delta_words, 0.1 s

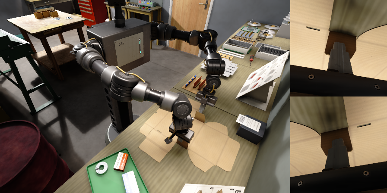R 177 705 450, 15 97 19, -78 0 63, 0. L 333 705 646, -15 97 -19, 78 0 -62, 0. Base. Camera 776, -1 66 75, 100 1 0

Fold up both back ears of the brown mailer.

R right 22 down 18 away 26 tipaway 3 tipright 2 open 1 L left 21 down 17 near 26 tipnear 3 tipleft 3 B500500500
